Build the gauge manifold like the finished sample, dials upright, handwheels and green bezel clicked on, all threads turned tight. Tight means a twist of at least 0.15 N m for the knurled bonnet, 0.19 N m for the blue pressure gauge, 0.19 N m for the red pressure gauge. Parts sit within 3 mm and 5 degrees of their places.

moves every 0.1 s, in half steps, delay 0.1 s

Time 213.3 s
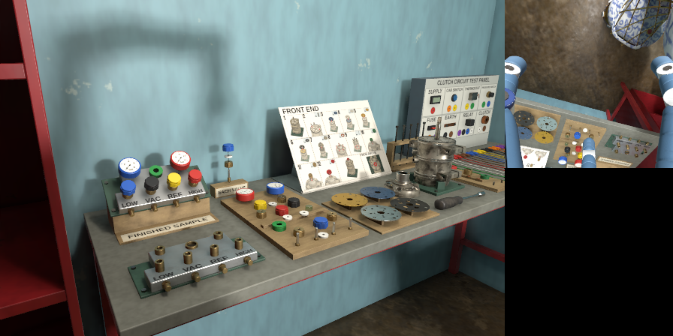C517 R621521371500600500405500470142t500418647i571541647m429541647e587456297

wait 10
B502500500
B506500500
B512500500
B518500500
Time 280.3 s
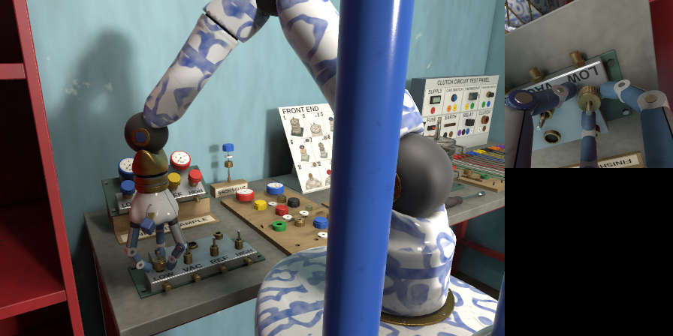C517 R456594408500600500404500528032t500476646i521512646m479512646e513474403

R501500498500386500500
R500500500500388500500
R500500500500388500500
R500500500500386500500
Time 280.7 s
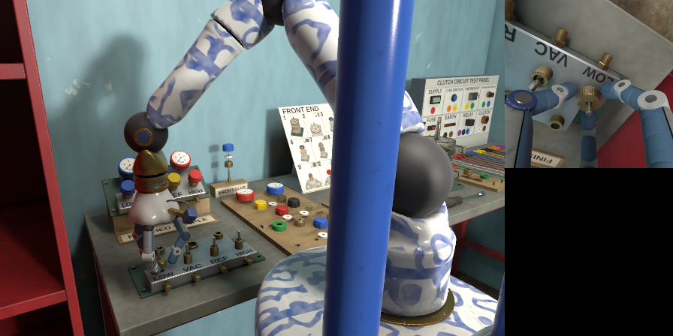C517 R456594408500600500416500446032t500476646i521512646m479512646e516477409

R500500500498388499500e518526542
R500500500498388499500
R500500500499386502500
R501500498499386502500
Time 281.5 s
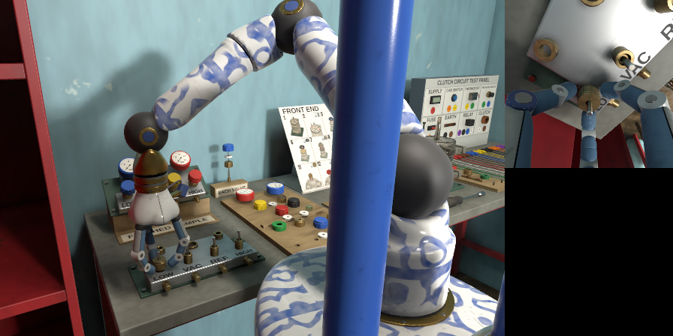C517 R456594408500600500565500424032t500476646i521512646m479512646e522488425

R500500500499388502500
R500500500499388502500e513536530
R500500500500394500500
R500500500500410500500
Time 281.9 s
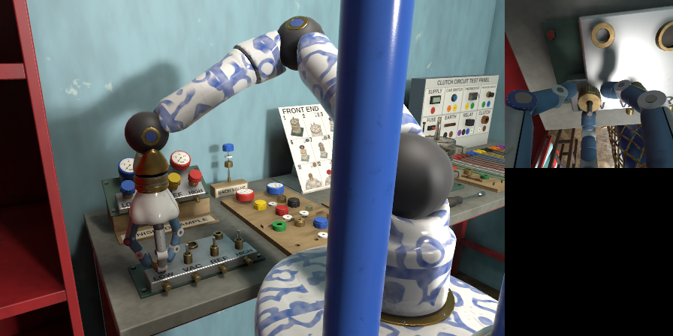C517 R456594408500600500600500497032t500476646i521512646m479512646e525495431

R500500500500444500500
hold
hold
hold
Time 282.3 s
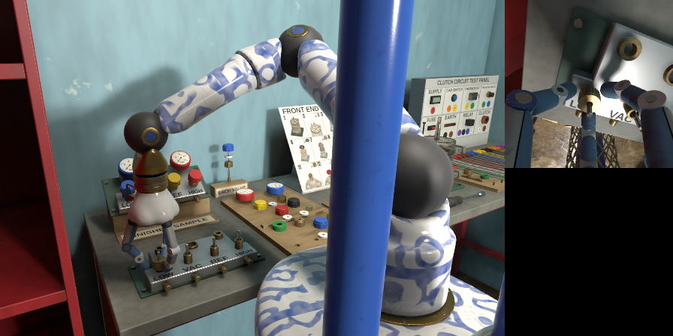C517 R456594408500600500595500531032t500476646i521512646m479512646e525498434

R502498499500500500500t500504500i496498500m504498500
hold
R500500500t500504500
Rt500504500i500501500m504498500
Rt500504500i501500500m500501500
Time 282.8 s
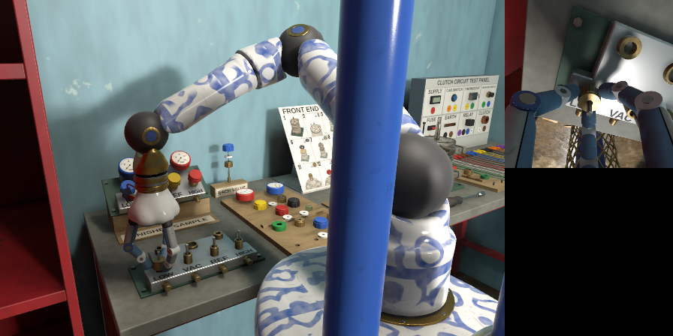C517 R456594408500600500595500531025t500480646i518510647m482510646e525498434

Rt500501500i499499500m501499500
Rt500507496i488493494m511493494
Rt500515492i479488488m521488488
Rt500517491i478487487m523487486
Rt500513494i482490491m518490490
R500498500500520500500
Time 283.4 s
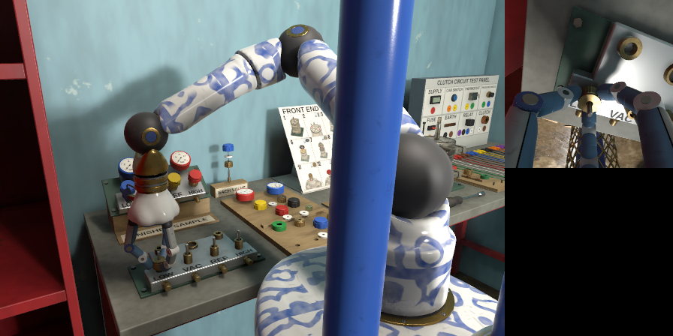C517 R456594408500600500595500531021t500482646i517509646m484509646e525498434

R500498500500558500500i482491491m517489490
R500498500500586500500e496478484
R500500500500602500500t500514493i481490489m519489489
R500500500500610500500t500516492i479489488m521488487
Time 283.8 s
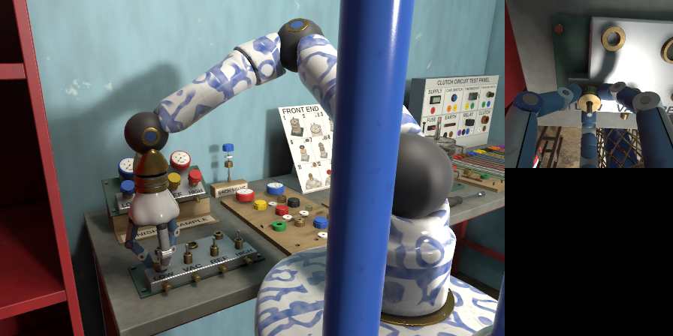C517 R456594408500600500600500494021t500482646i517509646m484509646e525495432

R500498500500612500500t500518490i476487485m523486484
R500498500500614500500t500519489i475487484m524485483e489470472
R502500501501612498500t500519490m524486484
R502500499501612498500
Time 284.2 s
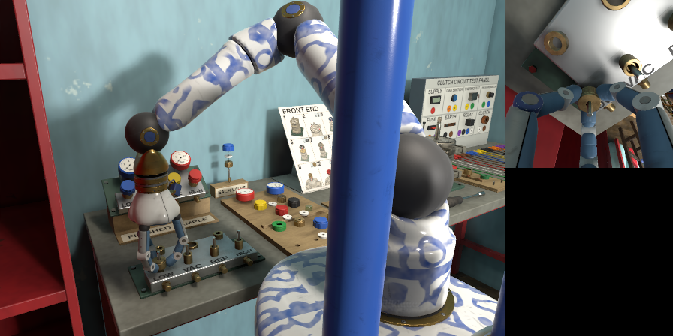C517 R456594408500600500563500422020t500482645i516509646m484509646e523489426

R501500498500612500500
R501500498500612500500
R501498498500610500500
R500500500500612500500
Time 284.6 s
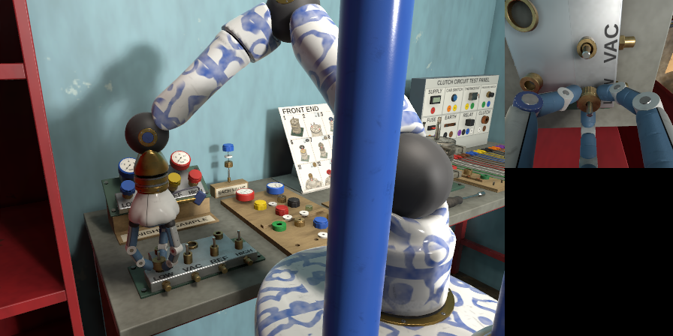C517 R456594408500600500484500401020t500482646i516509646m484508646e519482418

R500500500500612500500e487482470
R500500500500610500500
R500500500500610500500
R500500500501610498500
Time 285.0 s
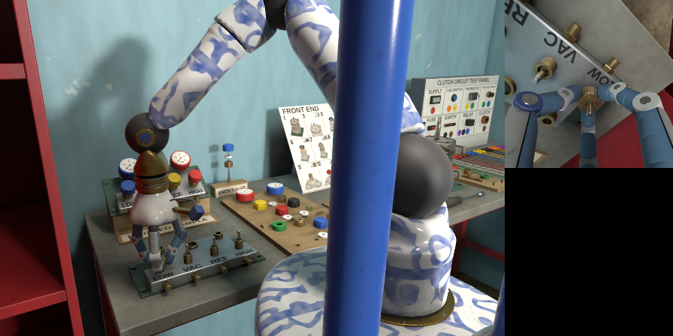C517 R456594408500600500416500447020t500482646i516509646m484508646e516478411

R500500500500612500500i477486485
R500500500500612500500
R502500501500612500500
R502500501500606500500
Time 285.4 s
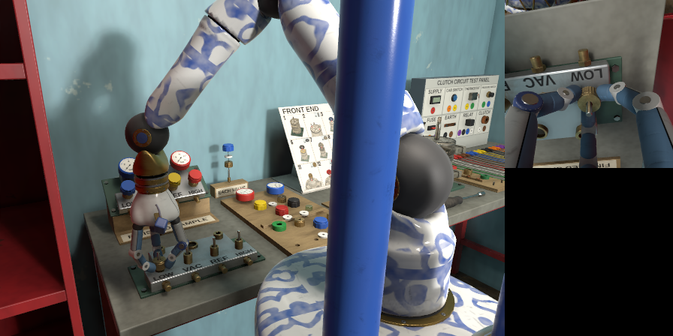C517 R456594408500600500404500527020t500482645i516509646m484509646e513474403

R500500500500598500500
R500500500501572498500
R500500500500534500500
Rt500517492i479488488m521487487
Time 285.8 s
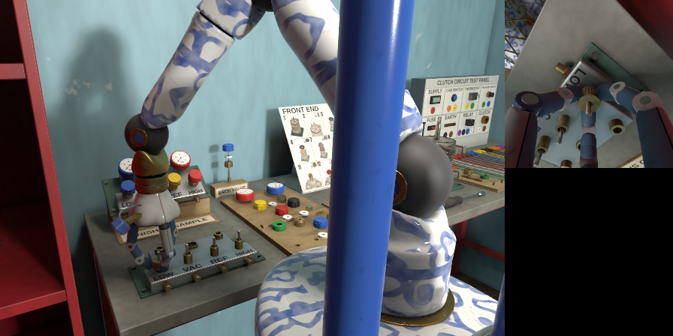C517 R456594407500600500444500583020t500482646i516509646m484509645e510473397

Rt500513494i484491491m517490490
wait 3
R502502501
hold
Rt499514493i482490490m518489489
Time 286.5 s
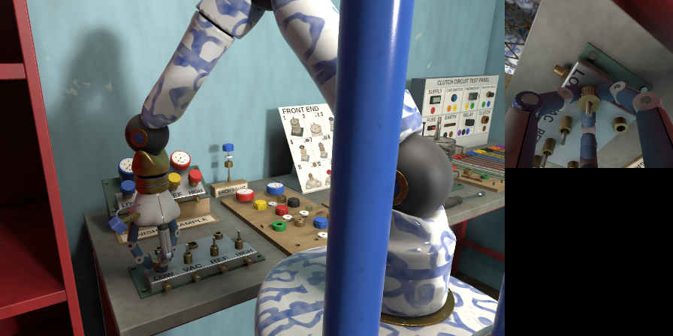C517 R456594407500600500447500585021t500482646i517509646m484509646e510473397

Rt499516492i480488488m521488488
Rt499518490i477487486m523487485
Rt500515493i481489490m519489489
Rt500505498i493496497m507496497
Rt500499500i501500500m499500500
Rt500498500i501501500
Rt500498500i501501500m499501500
Rt500498500i501501500m498501500
Rt500498500i502501500m498501500
hold
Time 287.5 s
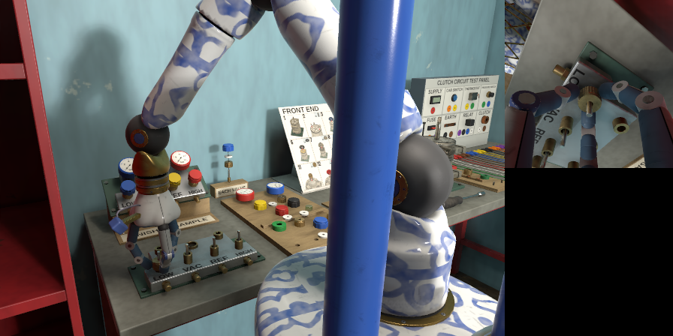C517 R456595408500600500447500585027t500479646i519511646m482510646e510473397

R502498501500494500500
R500498500500466500500t500499500m499501500e507504514
R500498500500434500500t500498500m499501500
R499498502500414500500
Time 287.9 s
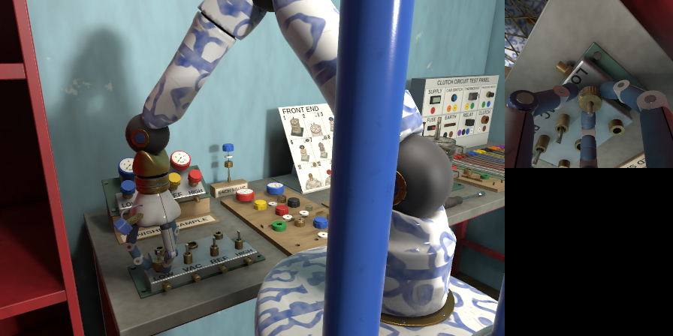C517 R456594408500600500432500574030t500477646i520512646m480511646e511473398

R500498500500404500500i501501500m499501500
R500500500500400500500
R500500500500400500500
R500500500500400500500
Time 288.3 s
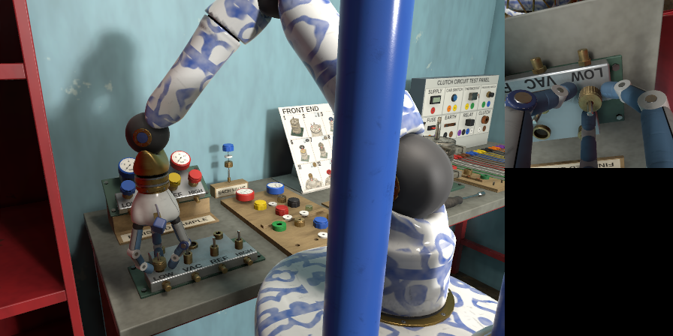C517 R456594408500600500401500511032t500476646i521512646m479512646e513474404

R500500500500400500500
R500500500500400500500e515518537
R500500500500402500500
R500500500498408499500
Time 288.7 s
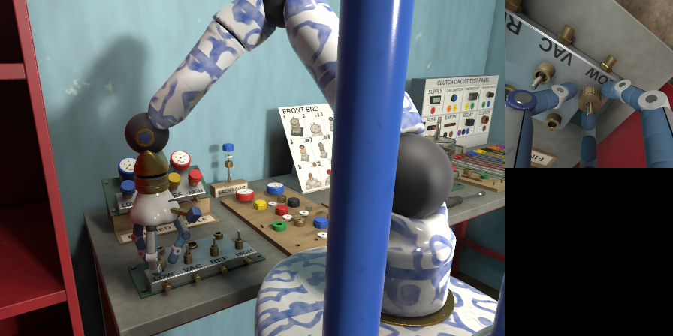C517 R456594408500600500420500440032t500476646i521512646m479512646e516477411

R501500498500420500500
R500500500500452500500
hold
hold
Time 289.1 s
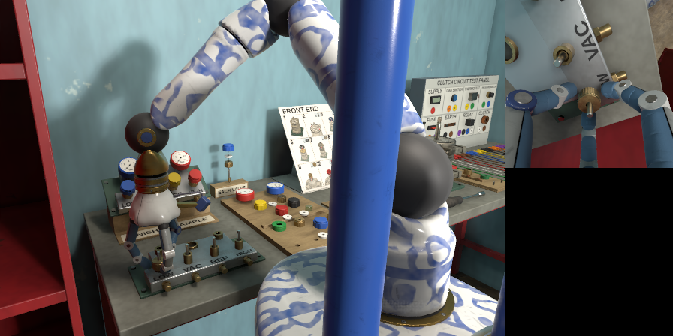C517 R456594408500600500457500410032t500476646i521512646m479512646e519481416

hold
Rt500504500i496498500m503498500
hold
Ri496498500
Rt500504501i496497500m503498501
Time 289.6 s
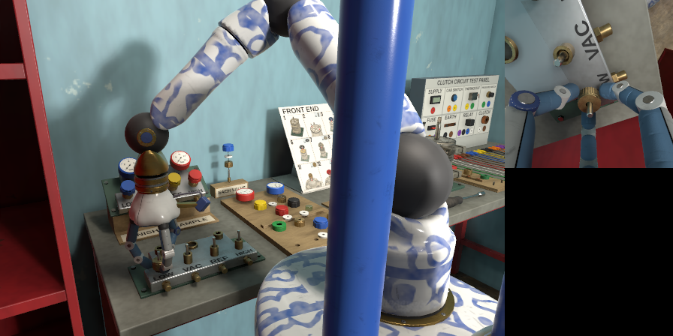C517 R456594408500600500456500410026t500479646i518511646m481510646e519481416

Ri496497500m504498500
Rt500502500i500499500m499501500
Rt500507496i490494495m510495495
Rt500515492i480489488m520489488
Rt500520489i473485482m527485483
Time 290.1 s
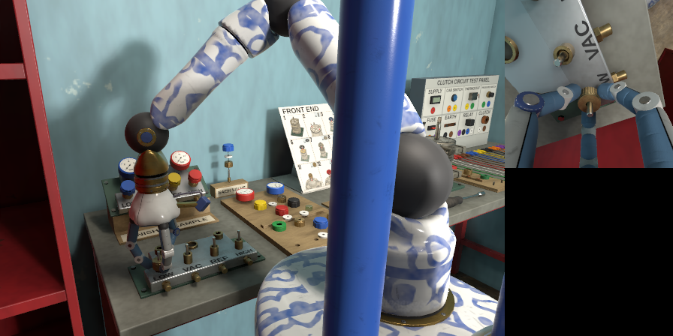C517 R456594408500600500456500410023t500482647i517510647m482510646e519481416

Rm525485483
R500498500500520500500i475486483
R500498500500558500500m524486484
R500498500500588500500
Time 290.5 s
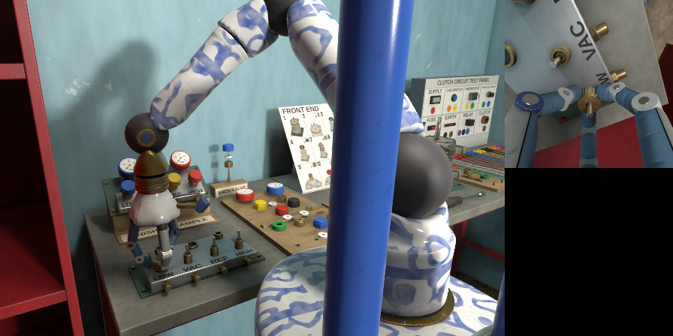C517 R456595408500600500446500416020t500483646i516509646m484509646e518480416

R500498500500604500500
R500498500500610500500
R502498501502614501500
R502498501502612501500e487486470
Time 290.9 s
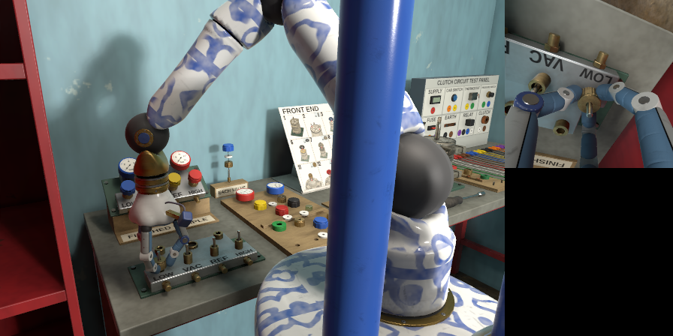C517 R456595408500600500402500479020t500483646i516509646m484509646e515477409

R502500501500612500500
R501500502500614500500
R501498502501612498500
R501500502501612498500
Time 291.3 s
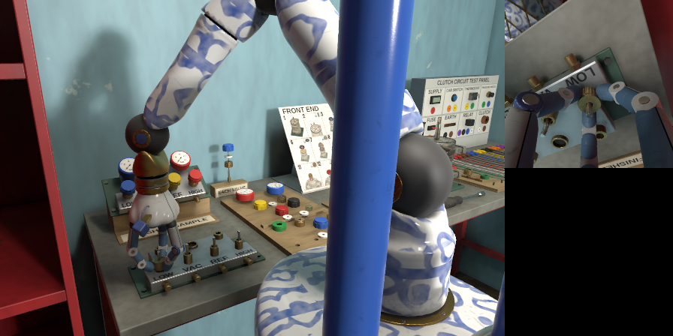C517 R456595407500600500419500559020t500483646i516508646m484510645e512474402

R501500502500612500500i474487483m523485485
R504500501502614501500
R503500503502614501500
R503500503501614498500
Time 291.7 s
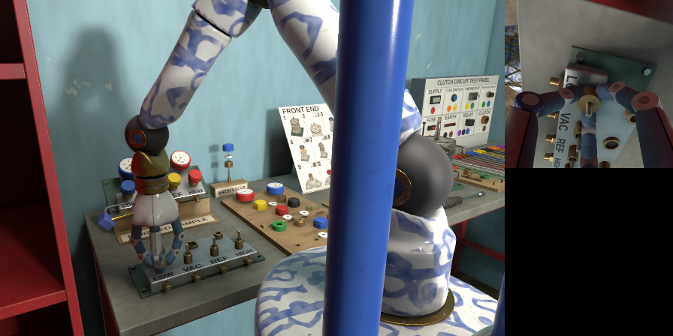C517 R456595407500600500491500600020t500482646i516508646m484509645e509472395

R503500503501612498500
R504500501502612499500
R504500501502614501500e490498475
R504500501502604501500i474489483
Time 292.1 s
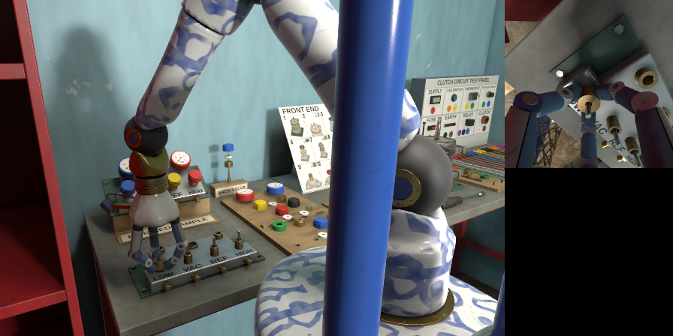C517 R456595407500600500569500573020t500482646i516507646m485509645e505471388

R503500503500590500500
R503500503501574498500t500520489i471493483m520482485
R504500501501560498500t500520489i471496485m518479485
R504500501500544500500i471499485m517476485
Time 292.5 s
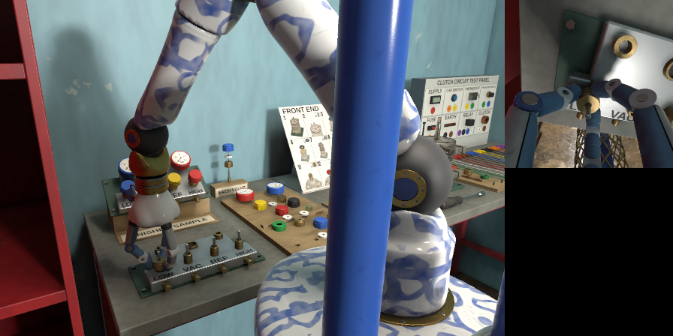C517 R456595408500600500598500518020t500482646i517502645m487514645e504471383

R504498501500532500500i470501485
R506498502501524498500m516475484
R504500501502518499500i469502485m516474484
R504500501502512501500
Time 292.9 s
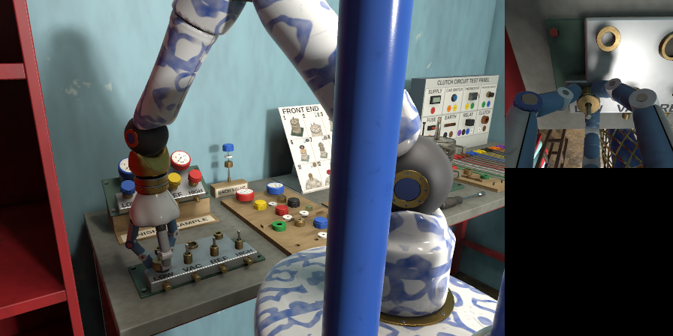C517 R456595408500600500600500495020t500482646i517502645m486513645e503472381

R504500501500510500500t501520489i469503485m517474484
hold
R504500501501506498500t501520489m517473484
hold
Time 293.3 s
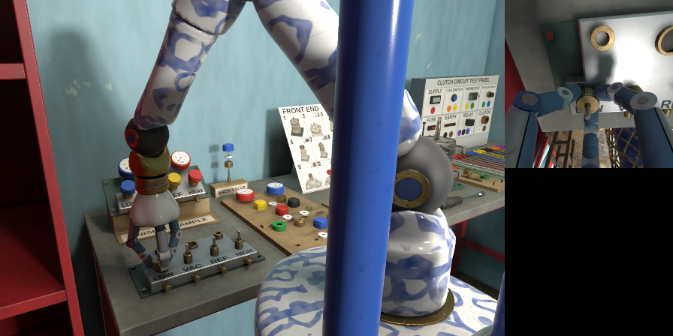C517 R456595408500600500599500490020t500481646i514507645m485512646e502472381

R502500499t501521489i473498485m517473483
hold
Ri475498486m518472482
hold
R501500496500504500500
R501500496500510500500t501521489i476499487
R501500496500512500500
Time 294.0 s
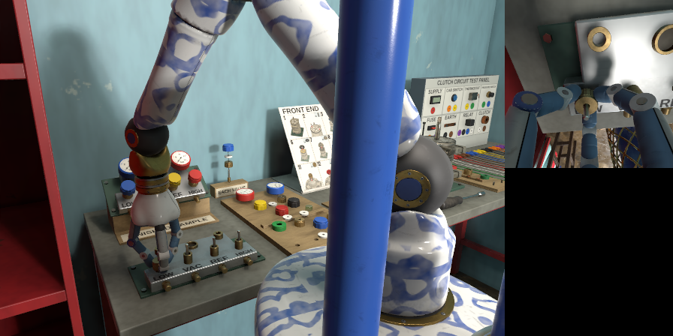C517 R456595408500600500599500487020t500481646i513507645m483511646e502472380

R501500496500510500500
R501500496500508500500
hold
hold
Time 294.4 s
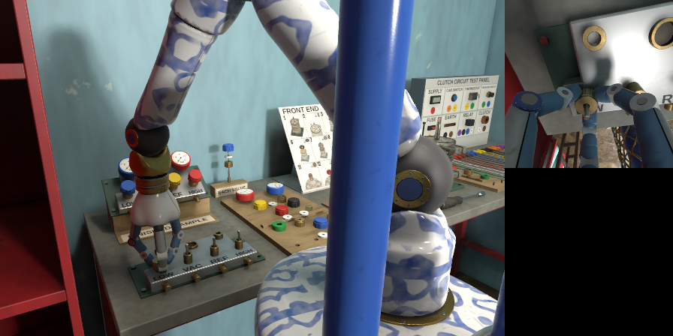C517 R456595408500600500598500480020t500481646i512509645m483511646e502472380

Ri484491490m518472482
hold
Rt500512494i496494497m510486492
Rt500501500i504499502m500501501
